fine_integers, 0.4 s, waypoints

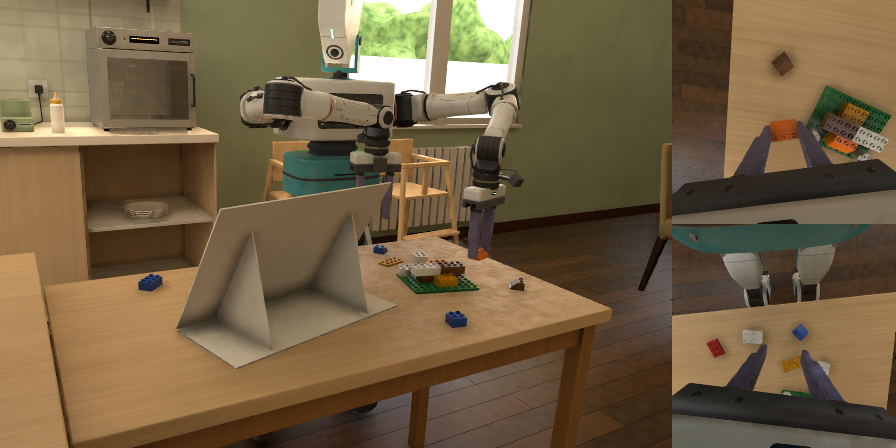R 289 -1 118, 0 0 -100, 22 98 0, 62. L 512 181 62, 0 0 -100, 33 -94 0, 46. Base. Camera 1562 -798 482, -85 46 -26, 46 88 4
28922,-118,11781,-3466,-31186,24,6238,51226,18097,6165,30966,5254,66,4638,0,0,0

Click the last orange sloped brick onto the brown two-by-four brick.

28931,-143,11775,-3466,-31186,15,6238,54203,9395,8548,31429,-378,21,3656,0,-3,0
